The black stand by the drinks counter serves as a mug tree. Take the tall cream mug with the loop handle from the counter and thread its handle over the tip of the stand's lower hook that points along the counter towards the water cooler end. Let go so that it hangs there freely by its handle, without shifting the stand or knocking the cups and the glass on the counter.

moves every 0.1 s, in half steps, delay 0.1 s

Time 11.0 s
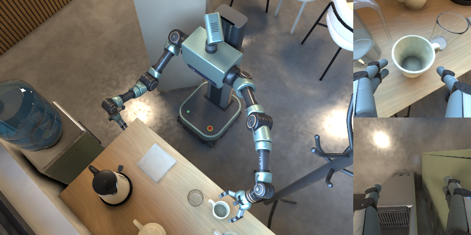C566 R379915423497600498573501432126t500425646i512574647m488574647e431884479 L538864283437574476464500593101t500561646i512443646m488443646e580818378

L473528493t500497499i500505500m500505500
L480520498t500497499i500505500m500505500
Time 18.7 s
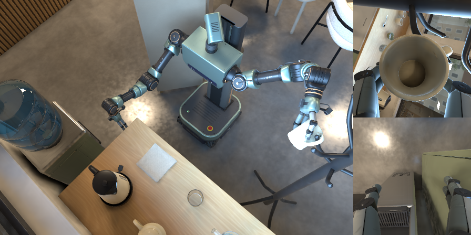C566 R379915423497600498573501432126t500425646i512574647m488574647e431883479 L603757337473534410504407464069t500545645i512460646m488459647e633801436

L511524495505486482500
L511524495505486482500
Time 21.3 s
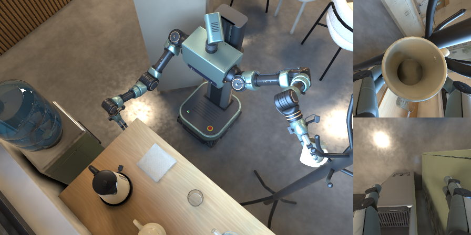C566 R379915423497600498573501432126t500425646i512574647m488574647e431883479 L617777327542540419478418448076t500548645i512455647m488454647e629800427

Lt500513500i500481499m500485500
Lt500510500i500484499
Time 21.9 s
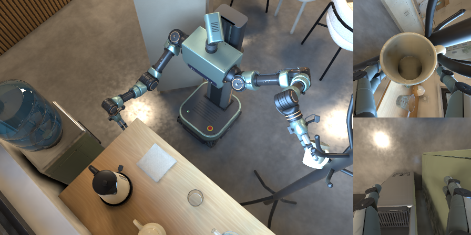C566 R379915423497600498573501432126t500425646i512574647m488574647e431883479 L616776327542540419478418448104t500561646i512439646m488440646e629800427

hold
L497498505
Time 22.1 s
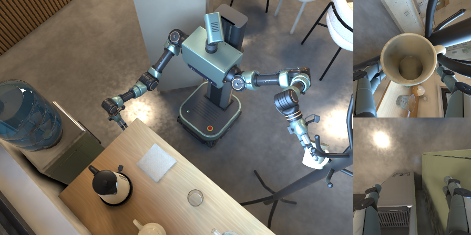C566 R379915423497600498573501432126t500425646i512574647m488574647e431883479 L616777327542540419478418448104t500561645i512439646m488440646e629800427

L491494513
L482490524
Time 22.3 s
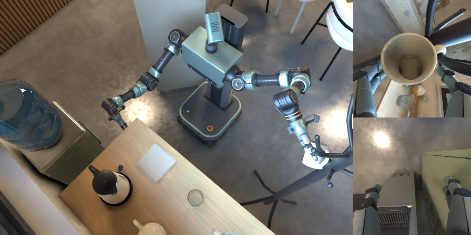C566 R379915423497600498573501432126t500425646i512574647m488574647e431883479 L616777327542540419478418448105t500561645i512439646m488440646e629800427

L466490531
L450494534
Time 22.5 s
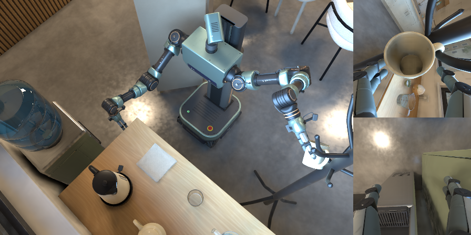C566 R379915423497600498573501432126t500425646i512574647m488574647e431883479 L613776331542540419478417448105t500561645i512439646m488440646e628797430

L433506526
L425518516
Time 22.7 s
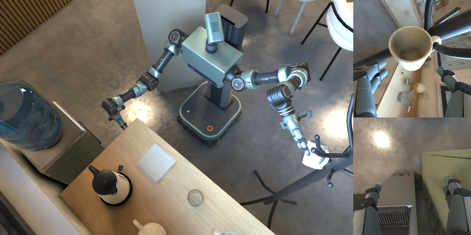C566 R379915423497600498573501432126t500425646i512574647m488574647e431883479 L608776333543540419478418448105t500561645i512439646m488440646e627796431

L420526505
L422530498
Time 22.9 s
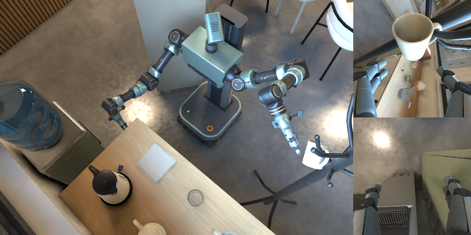C566 R379915423497600498573501432126t500425646i512574647m488574647e431883479 L598779334543540419478418448105t500561645i512439646m488440646e623790433

L436526496
L451522496500500500500
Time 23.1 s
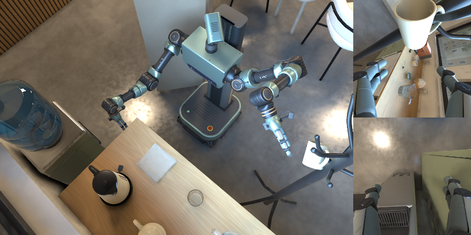C566 R379915423497600498573501432126t500425646i512574647m488574647e431883479 L591782333543540419478418448105t500561645i512439646m488440646e619786434

L475510499
hold
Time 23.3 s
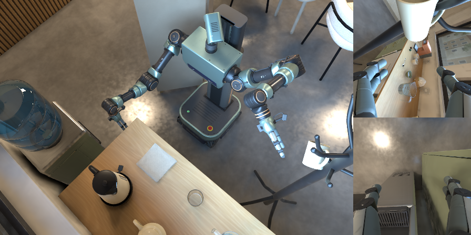C566 R379915423497600498573501432126t500425646i512574647m488574647e431883479 L588784332543540419478418448105t500561645i512439646m488440646e617785434

L501498504
hold
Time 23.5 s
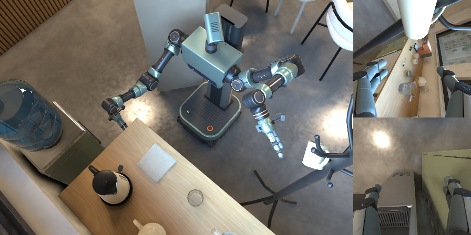C566 R379915423497600498573501432126t500425646i512574647m488574647e431883479 L588784333543540419478418448105t500561645i512439646m488440646e616784434

hold
hold
hold
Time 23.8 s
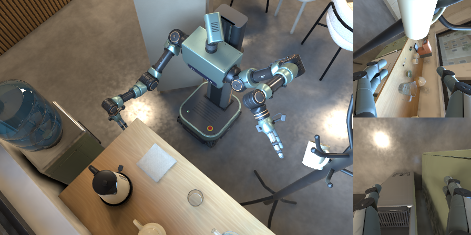C566 R379915423497600498573501432126t500425646i512574647m488574647e431883479 L588784332543540419478418448105t500561645i512439646m488440646e616784434

hold
hold
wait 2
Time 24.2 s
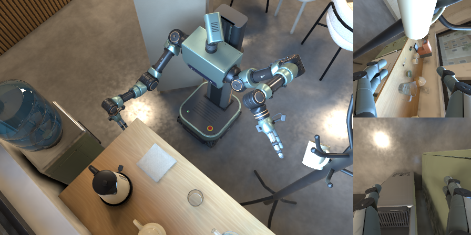C566 R379915423497600498573501432126t500425646i512574647m488574647e431883479 L588784332543540419478418448105t500561645i512439646m488440646e617784434

hold
hold
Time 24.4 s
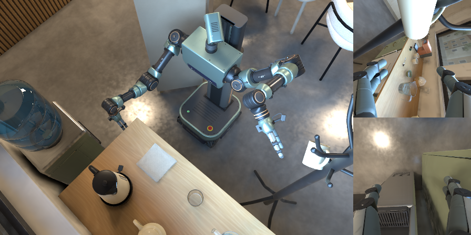C566 R379915423497600498573501432126t500425646i512574647m488574647e431883479 L588784332543540419478418448105t500561645i512439646m488440646e617784434

hold
hold
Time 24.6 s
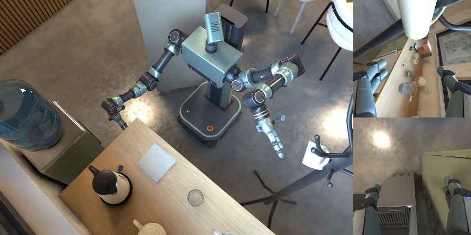C566 R379915423497600498573501432126t500425646i512574647m488574647e431883479 L588784332543540419478418448105t500561645i512439646m488440646e617784434

hold
hold
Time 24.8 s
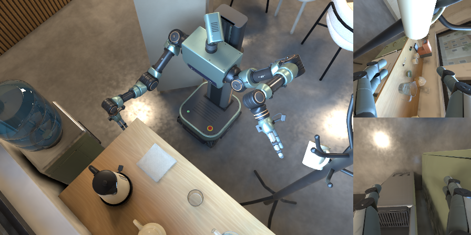C566 R379915423497600498573501432126t500425646i512574647m488574647e431883479 L588784332543540419478418448105t500561645i512439646m488440646e617784434

hold
hold
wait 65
done
